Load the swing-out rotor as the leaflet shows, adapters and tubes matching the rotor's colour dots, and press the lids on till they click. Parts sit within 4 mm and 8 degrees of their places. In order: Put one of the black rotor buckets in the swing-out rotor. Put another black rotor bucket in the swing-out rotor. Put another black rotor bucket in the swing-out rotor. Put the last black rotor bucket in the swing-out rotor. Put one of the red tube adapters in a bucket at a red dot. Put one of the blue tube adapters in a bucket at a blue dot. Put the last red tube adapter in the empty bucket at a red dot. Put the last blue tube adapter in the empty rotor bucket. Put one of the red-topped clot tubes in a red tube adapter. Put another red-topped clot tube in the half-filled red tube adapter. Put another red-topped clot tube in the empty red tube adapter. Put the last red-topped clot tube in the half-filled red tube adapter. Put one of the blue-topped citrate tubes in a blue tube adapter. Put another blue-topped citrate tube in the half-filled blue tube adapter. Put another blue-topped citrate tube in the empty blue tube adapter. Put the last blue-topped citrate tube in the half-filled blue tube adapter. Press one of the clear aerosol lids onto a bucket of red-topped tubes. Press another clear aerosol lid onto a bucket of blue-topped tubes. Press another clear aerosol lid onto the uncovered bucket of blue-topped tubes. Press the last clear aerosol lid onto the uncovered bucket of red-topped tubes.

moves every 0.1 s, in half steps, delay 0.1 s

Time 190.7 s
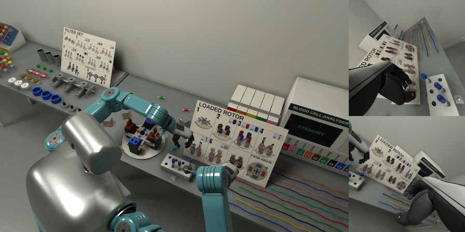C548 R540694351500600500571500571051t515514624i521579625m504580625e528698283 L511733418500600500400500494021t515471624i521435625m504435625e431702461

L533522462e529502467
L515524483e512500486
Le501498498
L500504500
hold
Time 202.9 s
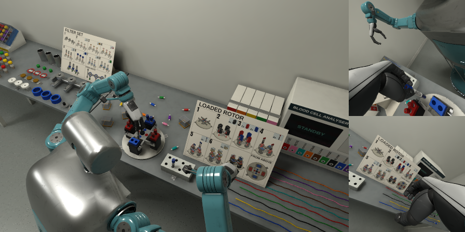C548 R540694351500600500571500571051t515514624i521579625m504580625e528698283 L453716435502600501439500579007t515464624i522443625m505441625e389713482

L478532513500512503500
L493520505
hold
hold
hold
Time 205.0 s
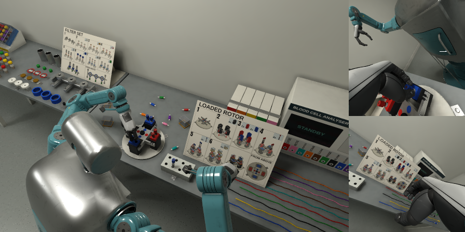C548 R540694351500600500571500571051t515514624i521579625m504580625e528698283 L447741438505600495446507584011t515467624i522441625m504439625e376729481

hold
Li499496500m500498500
hold
L500488500
L500464500
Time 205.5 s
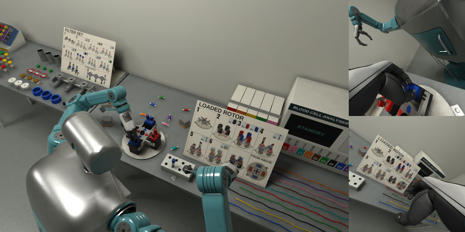C548 R540694351500600500571500571051t515514624i521579625m504580625e528698283 L447741438505600495446507584021t515471624i521435625m504435625e376729481

L508454497500498500500
L522460487500494500500
L544478474502486501500e548476503
L570496460503478503500
L590508449502474504500
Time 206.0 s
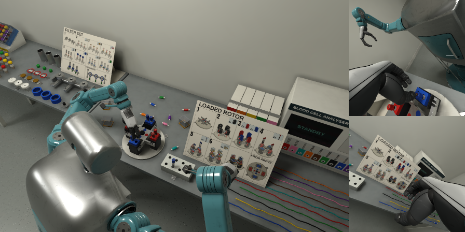C548 R539694351500600500571500571051t515514624i521579625m504580625e528698283 L454732434505600496440506580021t515471624i521435625m504435625e387723482

L602512441500470503500
L605512438502468501500
L606512436502468501500
L605512438502468501500
L602512441502470501500
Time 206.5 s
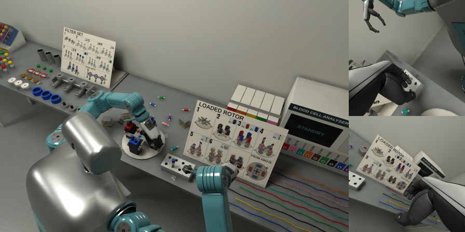C548 R539694351500600500571500571051t515514624i521579625m504580625e528698283 L480735418501600498420502561021t515471624i521435625m504435625e414719474

L587510449502474501500
L566508462502480501500
L540506479500488500500
L518502492501494498500
hold
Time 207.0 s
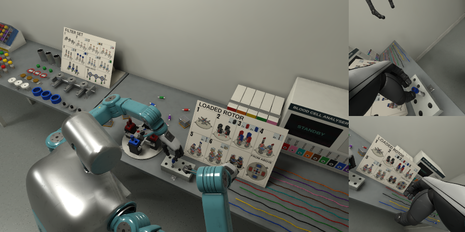C548 R540694351500600500571500571051t515514624i521579625m504580625e528698283 L498738408499600500411500546021t515471624i521435625m504435625e428716466

hold
hold
L501518498497500500500e495506503
L504536498
L503544500
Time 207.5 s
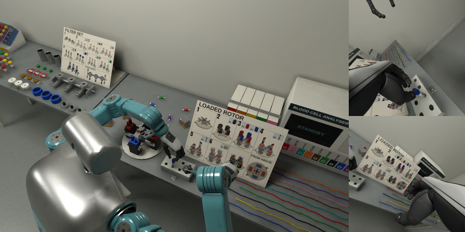C548 R540694351500600500571500571051t515514624i521579625m504580625e528698283 L498739408500600500411500545021t515471624i521435625m504435625e427716466

L502540501t500497500i500503500m500502500
L500526500t500495500i500505500m500504500
L500514500i500505500m500504500
Lt500495500i500505500m500504500
Lt500496500i500505500m500504500
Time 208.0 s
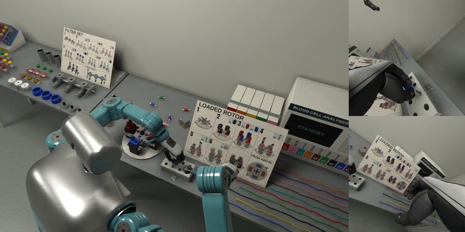C548 R540694351500600500571500571051t515514624i521579625m504580625e528698283 L498747408500600499411500545012t515467624i521440625m504439625e426721466

Lt500501500i500501500m500504500
Lm500505500
Lt501493498i500505498m500501499
Lt502486496i500509497m500501499
Lt501488497i500506498m500500499
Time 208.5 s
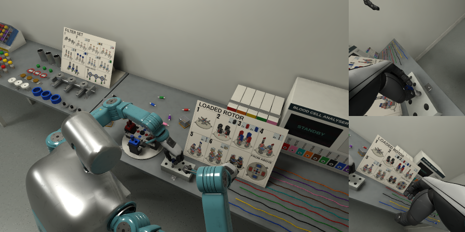C548 R540694351500600500571500571051t515514624i521579625m504580625e528698283 L498747408500600499411500545009t515466624i521442625m504442625e426721466

L500484500t501488497i499507498m500502499
L500458500t501489497
L496436502500504500500i499508497m500504498
L486428507500508500500
L465434522500522500500
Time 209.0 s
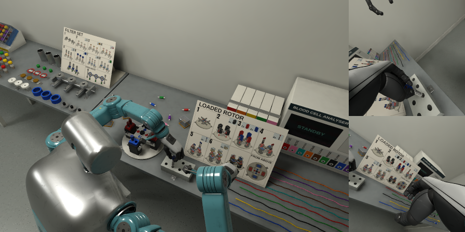C548 R540694351500600500571500571051t515514624i521579625m504580625e528698283 L498738408500600499412500547007t515464624i521443625m504441625e427715466

L433450540501542498500t501489496
L407462554501560498500t501488496i499509497
L395464562500570500500t501486495m500505498
L389464565502574501500t502485495i499510496
L388462567502574501500
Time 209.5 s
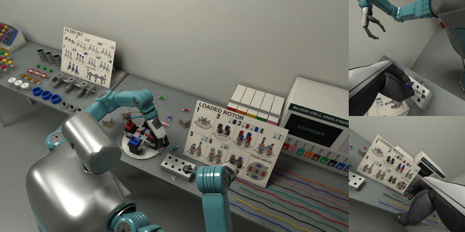C548 R539694351500600500571500571051t515514624i521579625m504580625e528698283 L480726419501600500436501577007t515464624i521443625m504441625e416715473

L392466562502570501500m501505498
L406470556502562501500e459484517
L429486541500548503500e460480515
L456510526500528503500e470496510
L481522513500514503500
